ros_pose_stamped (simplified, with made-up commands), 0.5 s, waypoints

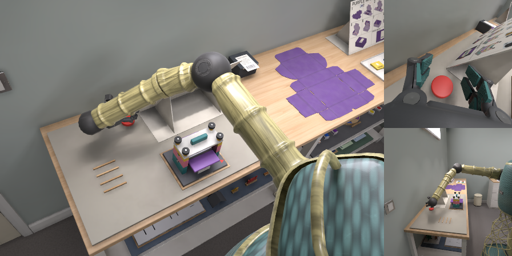R 915 -190 97, 31 -81 -50, -94 -35 0, 76. Base. Camera 130 248 1097, 43 -46 -78, -65 -76 10
pose: {position: {x: 0.9149, y: -0.1904, z: 0.0973}, orientation: {x: 0.712, y: -0.493, z: 0.412, w: 0.282}}
gripper: {position: 0.0756}
base: {forward: 0.0000, left: 0.0000, turn_left: 0.000}

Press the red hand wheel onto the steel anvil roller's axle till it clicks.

pose: {position: {x: 0.9142, y: -0.1900, z: 0.0874}, orientation: {x: 0.713, y: -0.494, z: 0.411, w: 0.281}}
